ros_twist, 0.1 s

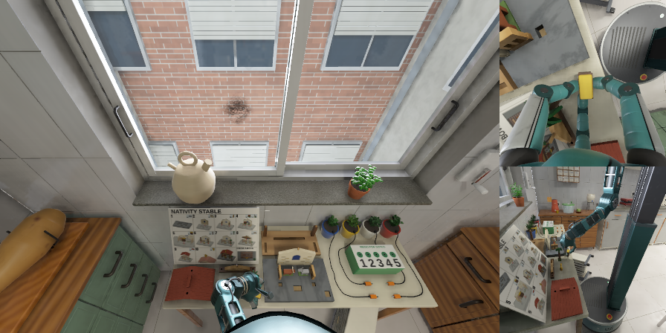R 314 110 60, 15 -20 -97, -87 44 -22, 19, tips 0 -14 152, 21 12 152, -13 7 151. Base. Head 25 43. Camera 106 37 999, 66 31 -68, 42 -91 0

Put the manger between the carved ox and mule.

twist: {linear: {x: 0.085, y: -0.150, z: 0.068}, angular: {x: 0.42, y: -0.28, z: 0.32}}
gripper: {position: 0.004}
thumb: {thumb_x: 0.000, thumb_y: 0.000, thumb_z: 0.000}
index: {index_x: 0.000, index_y: 0.000, index_z: 0.000}
middle: {middle_x: 0.000, middle_y: 0.000, middle_z: 0.000}
cmd_vel: {linear: {x: 0.000, y: 0.000}, angular: {z: 0.00}}
head: {pan: 0.00, tilt: 0.00}
